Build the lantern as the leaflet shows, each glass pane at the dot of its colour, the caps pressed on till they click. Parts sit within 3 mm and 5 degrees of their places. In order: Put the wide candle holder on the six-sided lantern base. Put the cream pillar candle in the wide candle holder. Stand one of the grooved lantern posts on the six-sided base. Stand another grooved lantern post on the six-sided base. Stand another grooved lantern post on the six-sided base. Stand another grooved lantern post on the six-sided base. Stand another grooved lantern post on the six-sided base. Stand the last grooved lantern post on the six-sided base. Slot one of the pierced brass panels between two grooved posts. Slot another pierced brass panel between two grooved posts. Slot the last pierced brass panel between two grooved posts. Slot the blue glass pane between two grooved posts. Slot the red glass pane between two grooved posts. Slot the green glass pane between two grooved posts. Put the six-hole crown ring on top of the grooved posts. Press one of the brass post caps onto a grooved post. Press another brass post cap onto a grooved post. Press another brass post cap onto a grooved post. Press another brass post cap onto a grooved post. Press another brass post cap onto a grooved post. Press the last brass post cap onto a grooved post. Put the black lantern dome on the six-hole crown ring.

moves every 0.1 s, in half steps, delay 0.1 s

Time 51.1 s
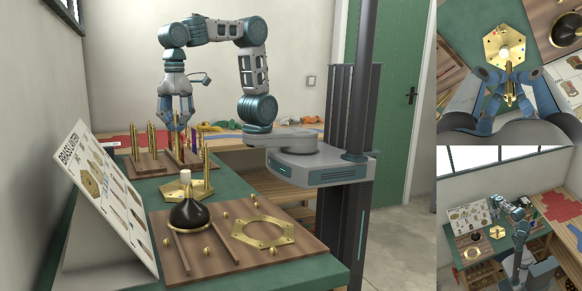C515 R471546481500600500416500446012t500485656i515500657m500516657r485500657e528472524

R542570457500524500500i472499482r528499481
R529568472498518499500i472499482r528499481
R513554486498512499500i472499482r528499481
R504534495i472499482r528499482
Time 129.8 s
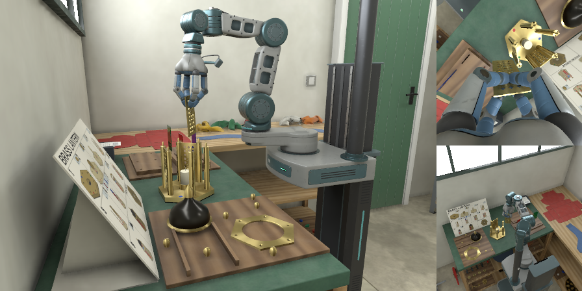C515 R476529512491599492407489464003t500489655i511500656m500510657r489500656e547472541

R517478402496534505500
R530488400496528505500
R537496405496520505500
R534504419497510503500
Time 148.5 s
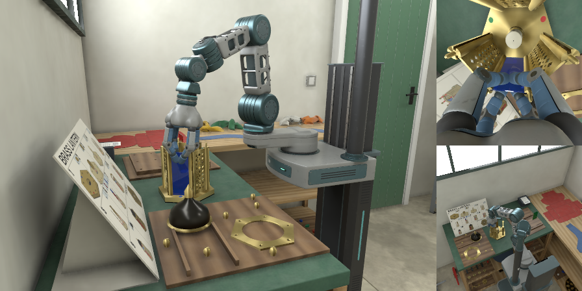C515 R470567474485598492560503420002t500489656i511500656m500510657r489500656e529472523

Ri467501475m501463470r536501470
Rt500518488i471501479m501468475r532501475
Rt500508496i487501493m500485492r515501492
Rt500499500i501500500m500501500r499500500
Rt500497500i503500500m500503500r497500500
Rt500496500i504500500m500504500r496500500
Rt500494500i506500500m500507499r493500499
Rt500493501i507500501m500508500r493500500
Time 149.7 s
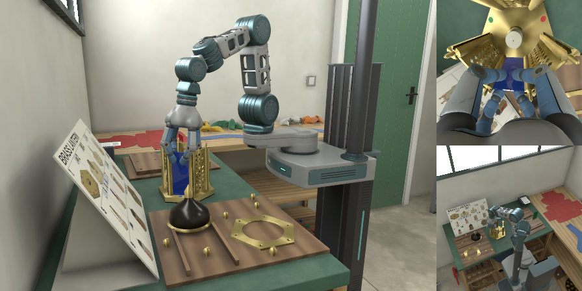C515 R470566474485598492560503420022t500480657i521500657m500520657r479500657e529472523

R499464502
R499450502t500498500i502500500m500502500r498500500
R499450504501502498500
R499460510501504498500
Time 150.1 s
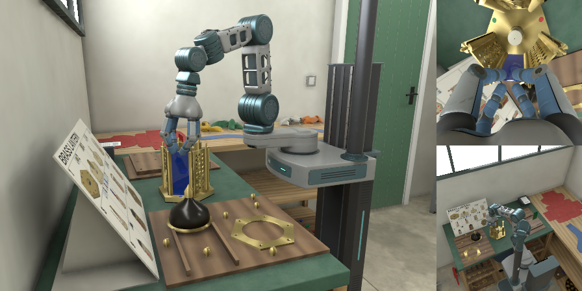C515 R470558474484598491560503420023t500479657i521500657m500521657r479500658e531472525

R497462528501510498500
R494454553499518497500
R493450576497526497500
R491452588498532495500
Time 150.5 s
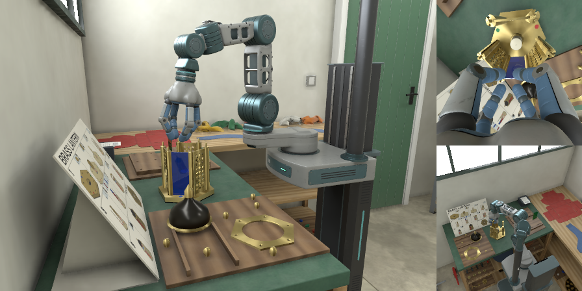C515 R469549482485599492552501415025t500478657i523500657m500522657r478500658e534471529

R489466592498536495500
R489482592498538495500
R492498590498536495500
R493508588498536495500
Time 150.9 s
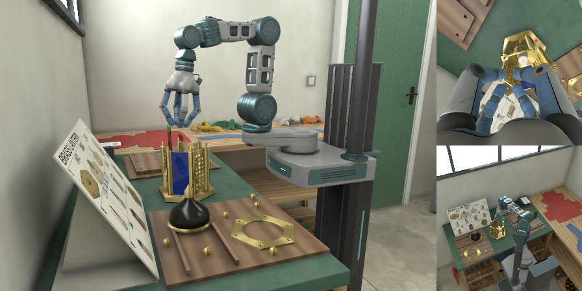C515 R468543502486599493528497404025t500478657i523500657m500522657r478500658e539471538

R491516588498536495500
R490518585498536495500
R490520585498538495500
R491520586497538497500
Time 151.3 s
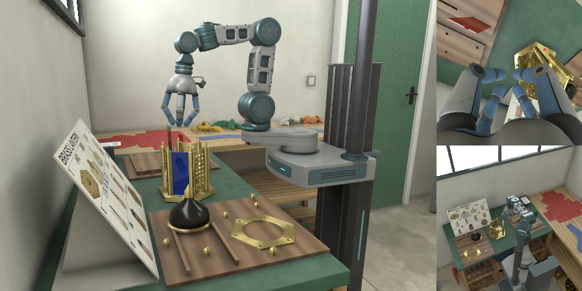C515 R466546520489599494501494400025t500478657i523500657m500522657r478500658e542472543

R491524588497536497500
R490524590497536497500
R489526587497534497500
R491528581498532499500
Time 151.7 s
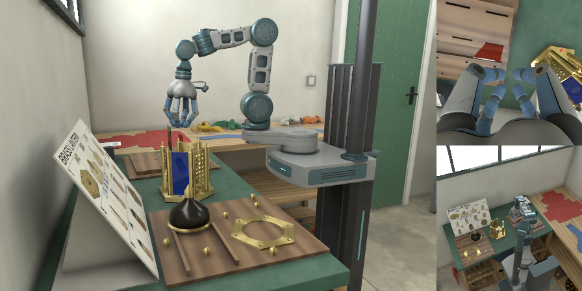C515 R464551539490599494474492404025t500478657i523500657m500522657r478500658e541471547

R494526561500522500500
R496520537500514500500
R499512516
hold
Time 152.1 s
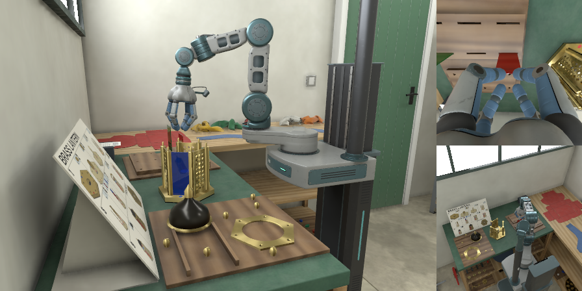C515 R462556550490599495460491409025t500478657i523500657m500522657r478500658e538471550

hold
hold
hold
hold
R500514500
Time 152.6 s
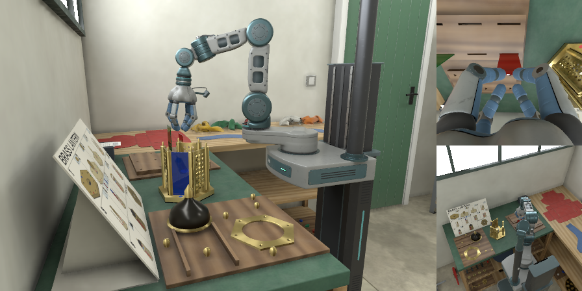C515 R462557550489599495460491409025t500478657i523500657m500522657r478500658e538471550

R501530498
R501548498
R500556500t500504500i495500500m500496500r505500500
R500548500
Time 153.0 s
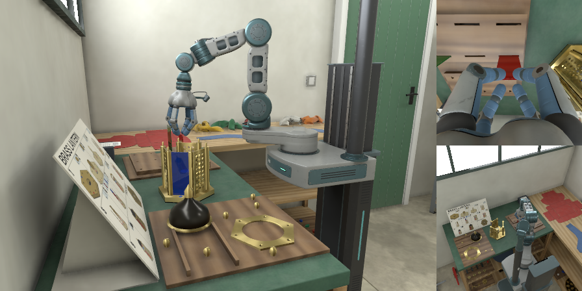C515 R463563550490599495460491409025t500478657i523500657m500522657r478500658e536471550

R500534500t500504500i495500500r505500500
R500518500t500504500i495500500m500496500r505500500
Rt500504500i495500500m500496500r505500500
Rt500504500i495500500m500496500r505500500
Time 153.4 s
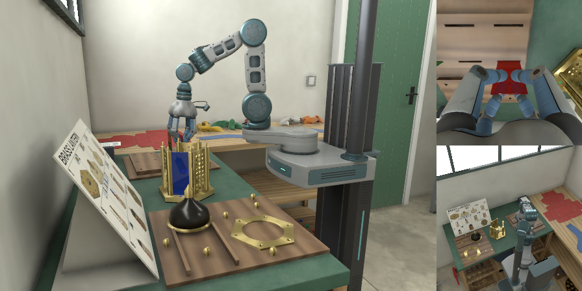C515 R462571550489599495460491409015t500483657i516500658m500517657r484500658e532471550

Rt500504500i495500500m500496500r505500500
Rt500505500i499500499m500496500r501500499
Rt500501499i497500498m500499499r503500498
Rt500510494i482500490m500485491r518500490
R500488500t500519487i469500479m500471480r532500479
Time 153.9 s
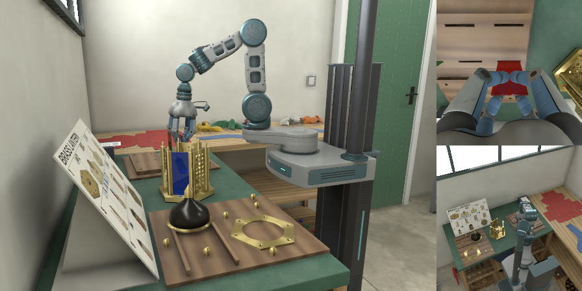C515 R462570550489599495460491409009t500487658i514500658m500514658r486500658e533471550

R500472500t500525483i462500471m500463472r539500470
R500456500t500523484m500465473
R501444498
R504426489
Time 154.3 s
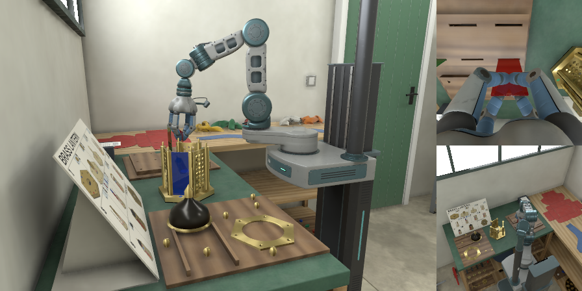C515 R463564550489599495460491409003t500489655i511500656m500511656r489500657e537471550

R510412478500502500500r536500471
R516410459
R522416442501504498500
R522426423
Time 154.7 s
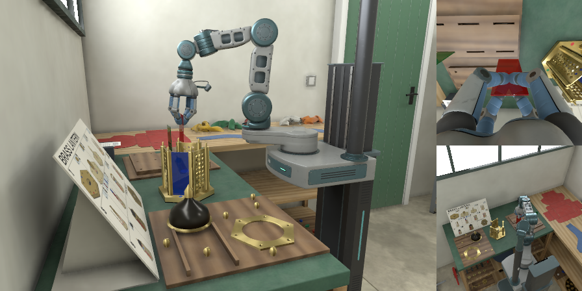C515 R465548546489599495459491409003t500489655i511500656m500511656r489500657e543472548

R521436410499502497500
R518448400499502497500
R517458396
R522466393501500498500
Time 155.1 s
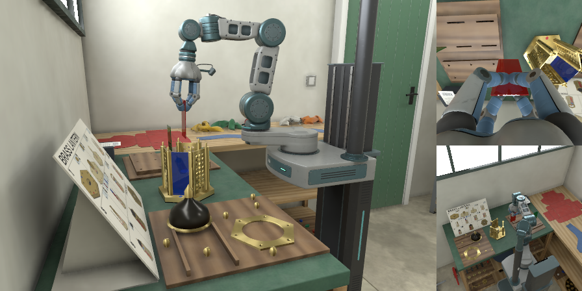C515 R469533525489599496457492410003t500489655i511500656m500511656r489500657e546472542

R532470397
R546476404501498498500
R559484417500494500500
R561494434500494500500
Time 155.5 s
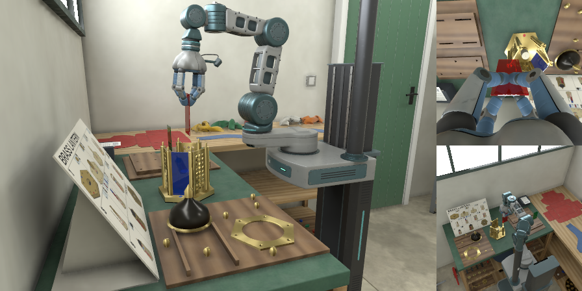C515 R476527506490599496457492410003t500489655i511500656m500511656r489500657e548473537

R553500451500494500500
R531508471501494498500e513504500
R513512487e497500514
R504508499e495500513
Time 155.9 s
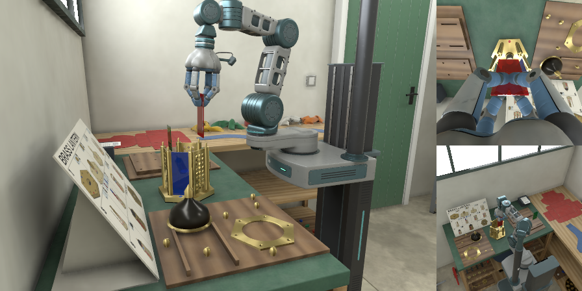C515 R486527495490599496462492408003t500489655i511500656m500511656r489500657e554474533

hold
hold
hold
hold
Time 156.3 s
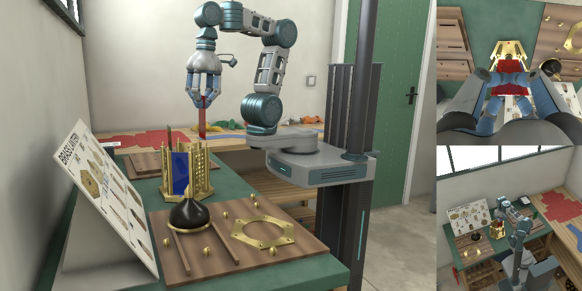C515 R487529495491599496462493408003t500489655i511500656m500511656r489500657e553474535

hold
R496506501498498499500
R495512502499498497500
R498518506
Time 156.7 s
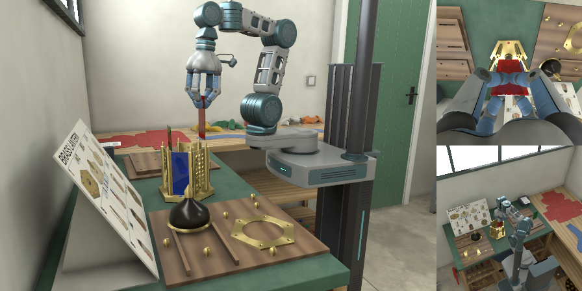C515 R487529495491599495463492408003t500489655i511500656m500511656r489500657e553474536

R502522501
R503516499
hold
hold
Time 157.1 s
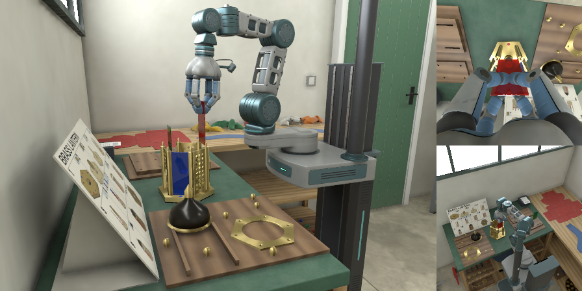C515 R486533495492600495463493407003t500489655i511500656m500511656r489500657e552474537

hold
R500500500498498499500
hold
Rt500522486m500466473
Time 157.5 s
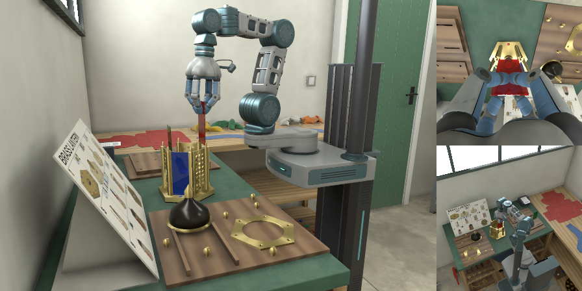C515 R486533495492600495463492407003t500489655i511500656m500511656r489500657e552474538

hold
hold
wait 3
R500502500
R500508500
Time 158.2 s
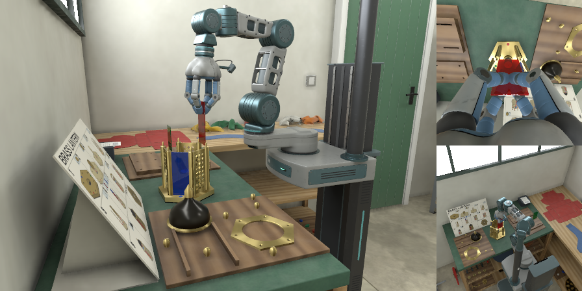C515 R486533495492600494463492407003t500489656i511500656m500511656r489500657e552474538

R501510498
R501510498
R500508500
hold
